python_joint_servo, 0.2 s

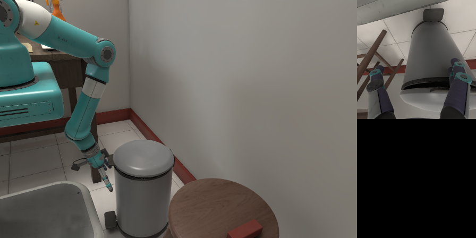R joints -22 107 104 36 -59 -58, 302 34 334, 37 -14 -92, 18 98 -7, 106, tips 0 -70 119, 10 69 120, -10 68 120. Torso joints 389. Camera 127 -702 956, 48 76 -44, 86 -50 7
arm.servo_j([-0.390, 1.860, 1.816, 0.632, -1.025, -1.013])
arm.gripper.move(0.106)
arm.move_thumb(0.000, -0.070, 0.119)
arm.move_index(0.010, 0.069, 0.120)
arm.move_middle(-0.010, 0.068, 0.120)
torso.move(0.389)

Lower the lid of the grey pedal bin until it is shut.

arm.servo_j([-0.388, 1.872, 1.798, 0.628, -1.018, -1.015])
arm.move_thumb(0.000, -0.069, 0.119)
arm.move_index(0.010, 0.069, 0.119)
arm.move_middle(-0.010, 0.069, 0.120)
